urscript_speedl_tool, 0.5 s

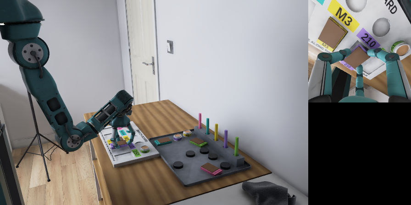R -184 570 1107, 1 100 -1, 55 -1 -84, 49, tips 0 -34 152, 27 16 151, -29 16 152. Base. Camera 618, -2 32 95, 100 6 0

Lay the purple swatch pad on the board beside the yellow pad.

speedl(in_tool([0.000, 0.000, 0.003, 0.00, 0.00, -0.01]), a=5)
rq_move(196)
set_thumb([0.000, 0.000, 0.000])
set_index([0.002, -0.002, 0.000])
set_middle([-0.002, -0.002, 0.000])
set_base([0.000, 0.000, 0.000])
